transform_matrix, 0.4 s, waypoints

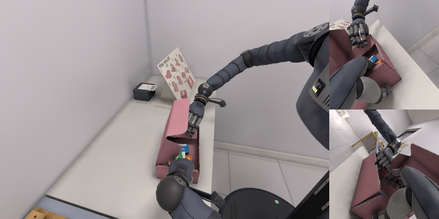R 468 -74 62, 32 49 -81, -9 87 48, 69, tips 14 3 124, 21 88 125, 4 88 125, -13 88 121, -27 88 109. L 449 134 20, 1 -22 -97, 1 97 -22, 5, tips 16 -39 123, 21 -60 123, 4 -58 124, -12 -63 121, -28 -59 109. Base. Camera 413 461 543, 25 -79 -56, -96 -28 -4
right matrix: -0.943 -0.090 0.321 0.468 0.082 0.870 0.486 -0.074 -0.323 0.484 -0.813 0.062; gripper: 0.069; thumb: 0.014 0.003 0.124; index: 0.021 0.088 0.125; middle: 0.004 0.088 0.125; ring: -0.013 0.088 0.121; little: -0.027 0.088 0.109
left matrix: -1.000 0.013 0.012 0.449 0.010 0.975 -0.224 0.134 -0.015 -0.224 -0.975 0.020; gripper: 0.005; thumb: 0.016 -0.039 0.123; index: 0.021 -0.060 0.123; middle: 0.004 -0.058 0.124; ring: -0.012 -0.063 0.121; little: -0.028 -0.059 0.109
base: 0.000 0.000 0.000

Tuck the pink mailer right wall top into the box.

right matrix: -0.944 -0.087 0.320 0.467 0.105 0.837 0.537 -0.070 -0.314 0.540 -0.781 0.058; gripper: 0.053; thumb: 0.016 0.014 0.124; middle: 0.004 0.087 0.125; little: -0.027 0.089 0.109
left matrix: -1.000 0.017 0.015 0.449 0.013 0.974 -0.225 0.133 -0.019 -0.225 -0.974 0.019; gripper: 0.000; thumb: 0.015 -0.049 0.120; index: 0.020 -0.053 0.122; middle: 0.005 -0.052 0.121; little: -0.027 -0.058 0.108
base: 0.000 0.000 0.001
